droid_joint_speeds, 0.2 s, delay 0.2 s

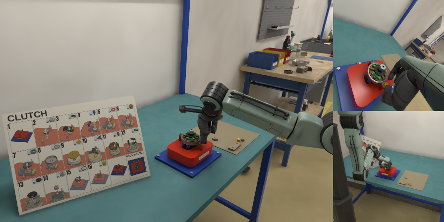R joints -37 -2 105 -37 -90 69, 489 159 104, 2 -2 -100, 81 -59 3, 7, tips 22 37 129, 24 75 131, 8 52 90, -13 48 79. Torso joints 841. Base. Camera -202 694 587, 81 -44 -39, -46 -89 3

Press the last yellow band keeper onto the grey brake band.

[0.43, -0.20, 0.29, 0.23, 0.34, -0.65, 0.91, 0.000, 0.000, 0.000, 0.000, 0.000, 0.000, 0.000, 0.000, 0.000, 0.000, 0.000, 0.000, 0.000, 0.000, 0.000, 0.00]
